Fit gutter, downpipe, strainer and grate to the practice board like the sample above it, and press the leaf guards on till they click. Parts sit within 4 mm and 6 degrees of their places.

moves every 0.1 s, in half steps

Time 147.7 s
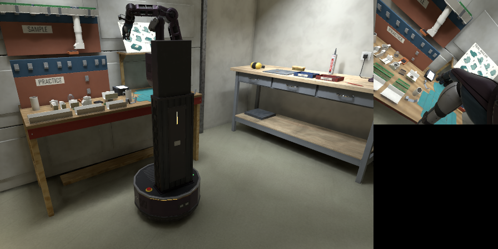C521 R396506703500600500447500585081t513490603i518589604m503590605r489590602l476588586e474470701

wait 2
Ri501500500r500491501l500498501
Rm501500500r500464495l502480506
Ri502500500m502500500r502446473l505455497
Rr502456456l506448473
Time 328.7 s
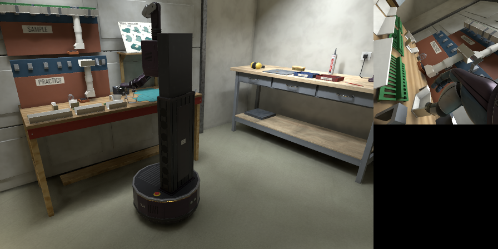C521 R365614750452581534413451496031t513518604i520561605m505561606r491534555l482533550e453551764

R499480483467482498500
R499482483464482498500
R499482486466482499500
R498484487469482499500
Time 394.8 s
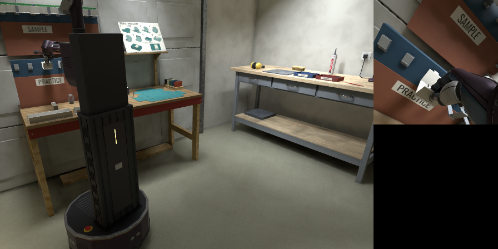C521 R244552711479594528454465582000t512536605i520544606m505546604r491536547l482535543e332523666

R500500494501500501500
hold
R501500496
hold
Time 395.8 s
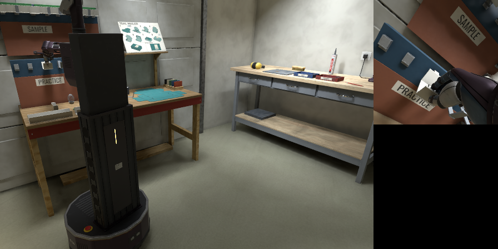C521 R244552710479594528455465582006t512531604i521548606m505551604r491536547l482535543e332523667

Ri499518498m500518500
Rt501489500i499511500m500510501r500498506l501498505
Ri499503500m500499500l500500503
R501492496r500500503l500500503
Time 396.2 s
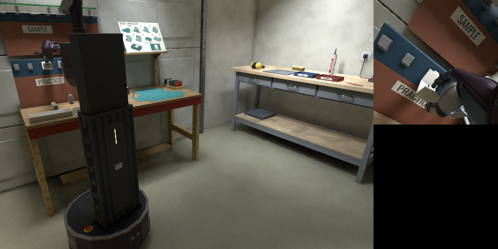C521 R244552711479593528455465582032t513518604i520562605m505563605r491534553l482533548e332523667

R506470490m500497500r500500502e503478505
R510444485500498500500i500499500e515466510
R515418484500496500500r500500502l501500501e518454510
R519402482500492500500
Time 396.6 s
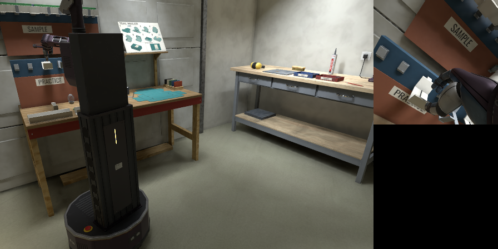C521 R246539708478593528453465581031t513518604i520561605m505561605r491534555l482533549e334517669

R524402479501486499500
R530414476503482500500l500499501
R542454468501474501500
R554496460500468500500
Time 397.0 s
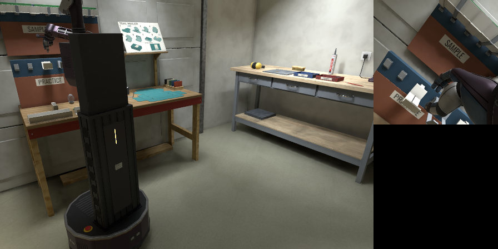C521 R254526703473593526441463572031t513518604i520561605m505561605r491534555l482533550e344510675

R560532457501464499500e590522556
R560552457503462500500e592530550
R558566456500462500500
R560576454500462500500
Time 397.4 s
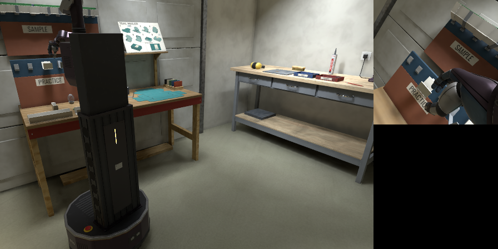C521 R266536694467592520424462553031t513518604i520561605m505561605r491534555l482533550e362516685

R558582456500464500500
R557588457501464499500
R552590460501466499500
R547594462500468500500
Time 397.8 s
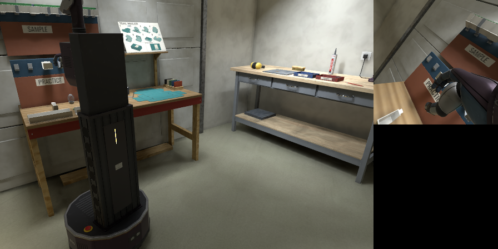C521 R278555686463592513414461532031t513518604i520561605m505561605r491534555l482533550e378526690

R545600465500472500500e557540502
R541600469500474500500
R537602471500476500500
R531602474500480500500
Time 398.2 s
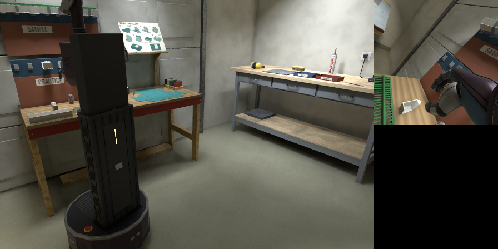C521 R286576680461592506409461516031t513518604i520561605m505561605r491534555l482533550e388535690

R527604479500484500500
R522606482500486500500
R519606485501488499500
R515600486501490499500
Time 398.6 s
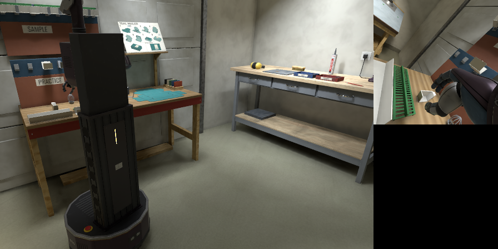C521 R291598677461592503408461506031t513518604i520561605m505561605r491534555l482533550e392546688

R512586489500492500500
R508564494
R504534496500498500500
hold
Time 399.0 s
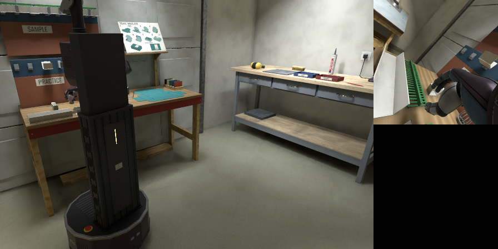C521 R292609676461592501408461503031t513518604i520561605m505561605r491534555l482533550e392554685

hold
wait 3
R497498500
hold
hold
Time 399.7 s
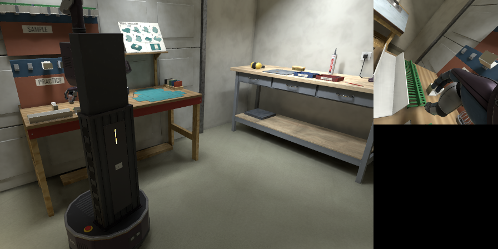C521 R292609676461592501408461503031t513518604i520561605m505561605r491534555l482533550e392554685

hold
B500499500
B500495500
B500489500
